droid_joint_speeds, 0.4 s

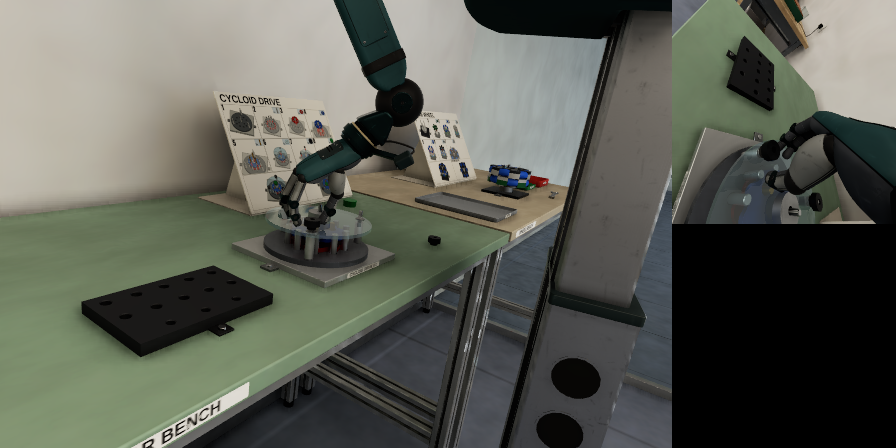R joints -24 83 128 -71 -24, 344 123 89, 18 -19 -97, 74 68 0, 30, tips 15 25 125, 24 71 125, 6 69 125. Torso joints 980. Base. Camera 16 809 297, 36 -89 -27, -91 -41 12

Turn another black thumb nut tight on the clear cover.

[-0.28, -0.02, -0.02, 0.04, 0.01, 0.70, 0.000, 0.000, 0.000, 0.000, 0.000, 0.001, 0.002, 0.003, 0.003, 0.000, 0.000, 0.000, -0.002]
